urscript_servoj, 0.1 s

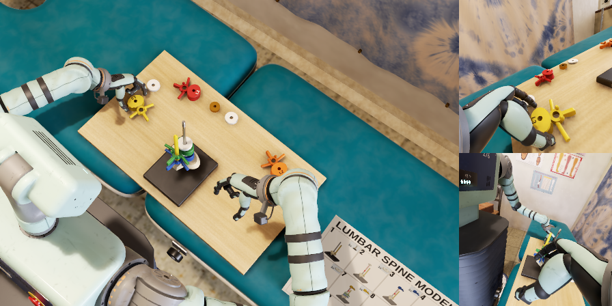R joints 35 65 -18 119 146 -101 17, 331 -196 1014, -46 12 -88, 26 97 0, 39, tips 13 4 105, 13 75 105, 5 36 63. L joints 13 38 -18 96 65 -55 34, 475 229 762, -3 -44 -90, -100 9 -1, 37, tips 13 -5 105, 13 -73 105, 5 -37 62. Torso joints 262. Camera -39 -423 2339, 33 21 -92, 62 -78 4
servoj([0.6073, 1.1293, -0.3189, 2.0683, 2.5549, -1.7697, 0.2962]) # right
rq_move(130) # right
set_thumb([0.013, 0.004, 0.105]) # right
set_index([0.013, 0.075, 0.105]) # right
set_middle([0.005, 0.036, 0.063]) # right
servoj([0.2228, 0.6590, -0.3091, 1.6745, 1.1387, -0.9551, 0.5999]) # left
rq_move(138) # left
set_thumb([0.013, -0.005, 0.105]) # left
set_index([0.013, -0.073, 0.105]) # left
set_middle([0.005, -0.037, 0.062]) # left
set_torso([0.262])

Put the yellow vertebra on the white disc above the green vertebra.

set_middle([0.005, 0.036, 0.062]) # right
servoj([0.2205, 0.6500, -0.3132, 1.6571, 1.1327, -0.9387, 0.5808]) # left
rq_move(159) # left
set_thumb([0.013, -0.009, 0.105]) # left
set_index([0.013, -0.069, 0.105]) # left
